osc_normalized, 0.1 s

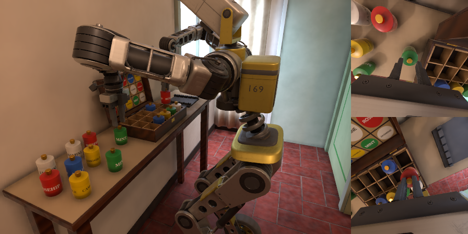R 376 -130 147, 13 -5 -99, -27 -96 1, 15. L 413 195 95, 0 0 -100, -2 -100 0, 34. Base. Camera -134 808 436, 41 -83 -39, -90 -43 -3

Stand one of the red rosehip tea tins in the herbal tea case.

[-0.002, 0.002, -0.025, 0.000, 0.000, 0.000, 1.00, 0.000, 0.000, 0.000, 0.000, 0.000, 0.000, 0.39, 0.000, 0.000, 0.000]
